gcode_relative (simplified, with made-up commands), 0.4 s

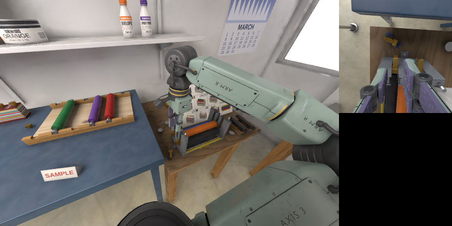R 545 -135 1025, 1 2 -100, 98 20 1, 22. Base. Head -15 39. Camera 238 -23 1356, 74 -21 -64, -27 -96 0

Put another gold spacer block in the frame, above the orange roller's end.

G91 G1 X-17.0 Y12.4 Z-10.8 A-0.1 B-1.4 C28.8 S21.6
